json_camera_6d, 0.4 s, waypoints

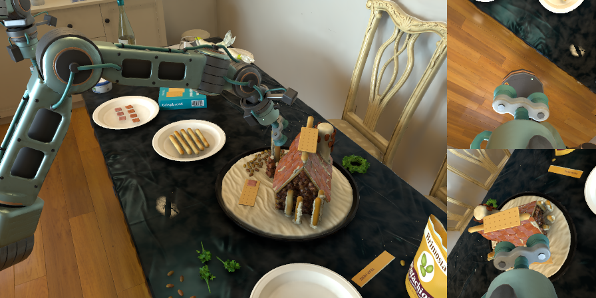R 138 -39 944, 54 57 62, -16 79 -59, 40. L -479 -189 1044, 11 81 58, 69 36 -63, 40. Camera 802, -2 -81 -58
{"right": {"position": [0.138, -0.039, 0.944], "rotation": [0.825, -0.215, -0.523, -0.164, 0.794, -0.586], "gripper": 0.040}, "left": {"position": [-0.479, -0.189, 1.044], "rotation": [0.718, -0.469, 0.514, 0.687, 0.359, -0.632], "gripper": 0.040}}

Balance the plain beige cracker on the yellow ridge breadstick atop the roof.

{"right": {"position": [0.097, -0.025, 0.921], "rotation": [0.781, -0.218, -0.585, -0.092, 0.886, -0.454], "gripper": 0.040}, "left": {"position": [-0.479, -0.189, 1.044], "rotation": [0.718, -0.470, 0.514, 0.687, 0.359, -0.632], "gripper": 0.040}}
